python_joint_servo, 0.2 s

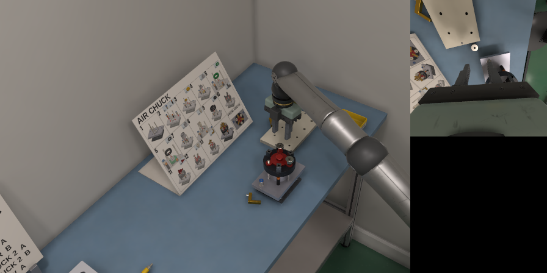R joints -19 55 -39 43 34 92 71, 711 76 134, -4 6 -100, -98 -22 2, 41. Torso joints 435. Base. Camera -197 790 1256, 65 -31 -70, -51 -85 -9
arm.servo_j([-0.326, 0.961, -0.676, 0.745, 0.596, 1.603, 1.241])
arm.gripper.move(0.041)
torso.move(0.435)
base.move(0.000, 0.000, 0.000)

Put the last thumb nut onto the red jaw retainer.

arm.servo_j([-0.318, 1.005, -0.669, 0.785, 0.619, 1.533, 1.027])
torso.move(0.436)
